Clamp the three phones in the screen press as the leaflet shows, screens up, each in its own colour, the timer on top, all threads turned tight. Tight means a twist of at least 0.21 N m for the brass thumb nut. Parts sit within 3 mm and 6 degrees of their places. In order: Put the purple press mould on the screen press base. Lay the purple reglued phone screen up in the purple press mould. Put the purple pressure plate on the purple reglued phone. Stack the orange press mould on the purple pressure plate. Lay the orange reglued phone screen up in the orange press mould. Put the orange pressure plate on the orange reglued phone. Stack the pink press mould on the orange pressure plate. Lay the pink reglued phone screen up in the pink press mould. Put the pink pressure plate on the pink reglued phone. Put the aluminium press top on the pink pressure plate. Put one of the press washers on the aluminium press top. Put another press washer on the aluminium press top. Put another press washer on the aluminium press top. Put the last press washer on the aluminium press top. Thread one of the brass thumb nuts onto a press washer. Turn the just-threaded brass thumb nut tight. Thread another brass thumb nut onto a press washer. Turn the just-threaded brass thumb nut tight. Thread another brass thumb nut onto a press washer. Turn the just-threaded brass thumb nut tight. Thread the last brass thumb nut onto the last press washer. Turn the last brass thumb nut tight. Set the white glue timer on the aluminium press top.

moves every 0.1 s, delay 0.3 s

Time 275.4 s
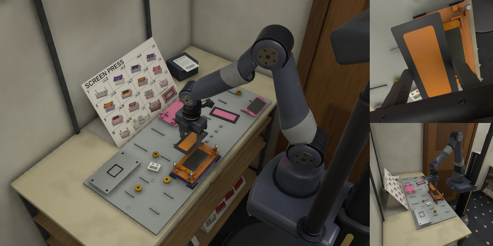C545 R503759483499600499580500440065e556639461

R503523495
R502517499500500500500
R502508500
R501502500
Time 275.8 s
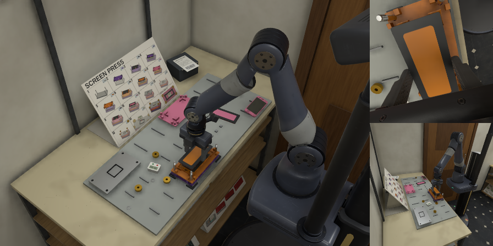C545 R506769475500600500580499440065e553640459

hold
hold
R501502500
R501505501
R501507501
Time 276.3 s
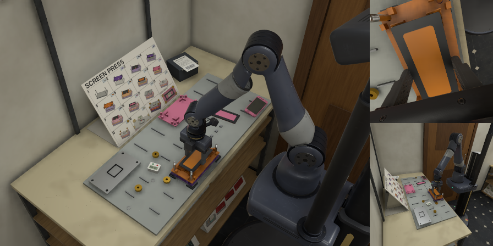C545 R506773475500600500580500440065e549642460

R501506500
R501504500
hold
hold
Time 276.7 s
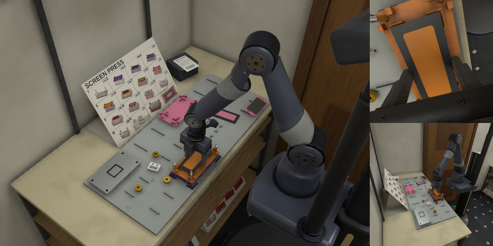C545 R506775475500600500580499440065e548643461

R501501500500500501510
R501501500500500501508
hold
hold
R500495501
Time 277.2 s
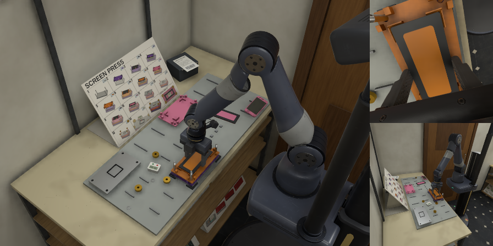C545 R506775475500600500580500440065e547643461

R501487501
R501476502
R500463505
R498461515
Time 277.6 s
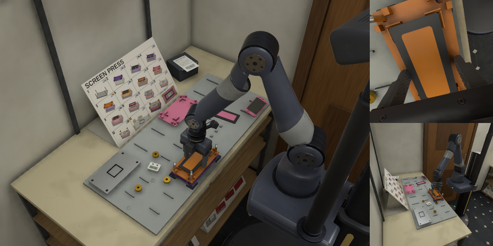C545 R506775475500600500580500440073e547643461

R495469531500500499500
R492483543500500499537
R491498548
R490507550
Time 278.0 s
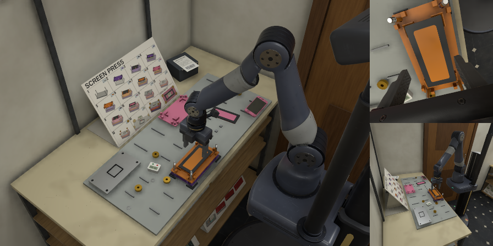C545 R506762478499600500580500440073e557638458

R490510550
R491509550
R491509549
R490509550
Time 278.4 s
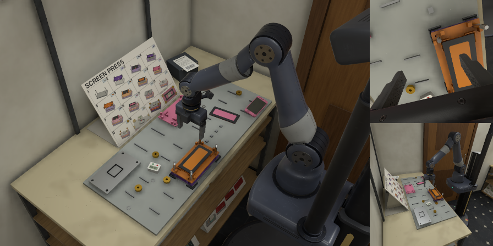C545 R502759498500600499580499440093e554641468

R490509549
R491509549
R491509550
R491509548501500500500
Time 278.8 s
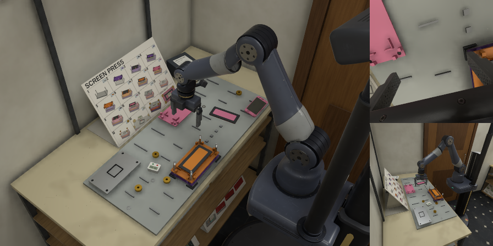C545 R497763520500600499580499440110e548650480

R491510546
R493512538
R496512525
R498508512
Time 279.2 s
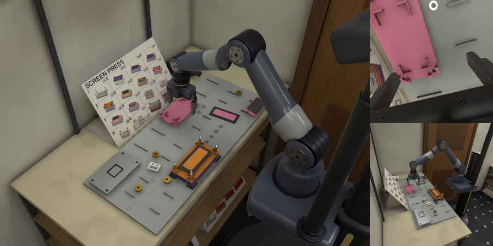C545 R493768542500600499580499441110e543662493

hold
R500500500
hold
hold
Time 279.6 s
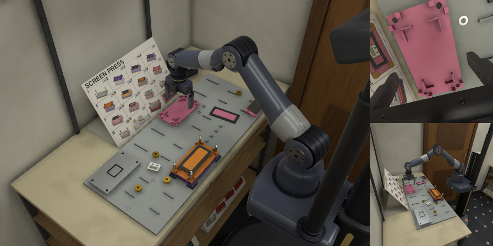C545 R490772554500600499580499440110e541671500

hold
hold
R501499499
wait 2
R501506499
R501513499
R501522499499500500500
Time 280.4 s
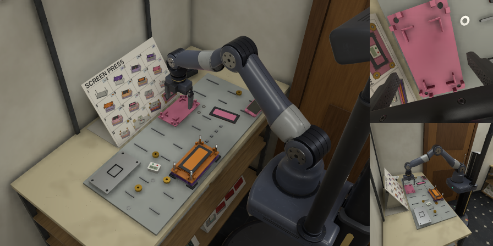C545 R490773554500600500580500440110e541671500

R501526499
R501521499
R501512499
R501504499
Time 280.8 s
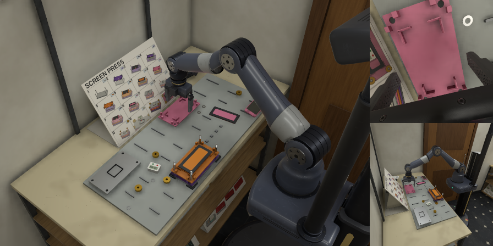C545 R490778554500600499580499440110e539674502

hold
hold
R501499500500500500481
hold
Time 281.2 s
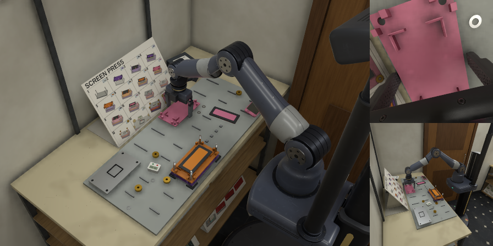C545 R490785553500600499580499440110e538678503

hold
hold
hold
hold
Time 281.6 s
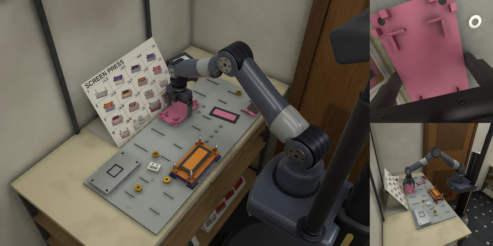C545 R490785554500600499580499440100e538678503

R501492499
R501483496
R504473485
R507468472
R509472461
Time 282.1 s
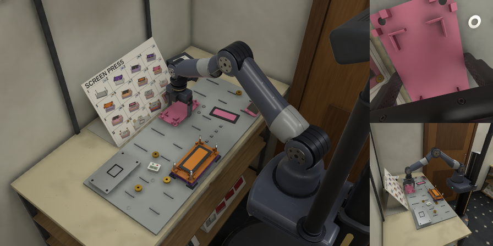C545 R490784553500600499580499440099e538677503

R510479453
R511483450
R511484451
R511485451
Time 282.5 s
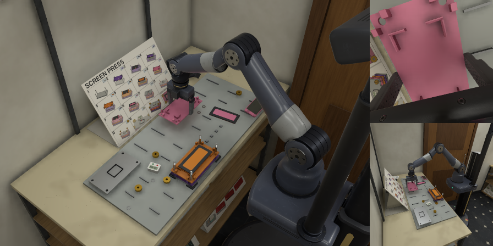C545 R493772543500600499580499440099e542664495

R512485451
R512485450
R512484450
R511484450
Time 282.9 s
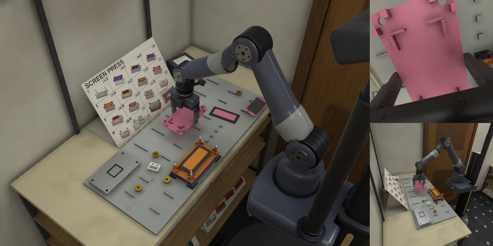C545 R497765521500600499580499440099e547651481

R511485451
R512489450
R511494452
R509505462
